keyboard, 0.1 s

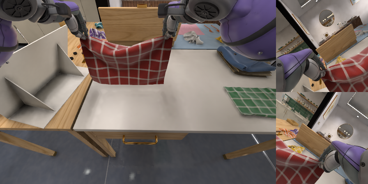R 104 164 403, -2 93 38, -5 -38 92, 0, tips 16 44 122, 22 57 125, 4 54 124, -12 52 122. L -197 164 403, 2 93 37, -5 37 -93, 0, tips 15 -43 122, 21 -56 125, 4 -55 124, -12 -52 122. Base. Head 0 50. Camera 1250, 0 77 64, 100 0 0

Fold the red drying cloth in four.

R> d3 f2 w5 q1 L> a2 f2 w5
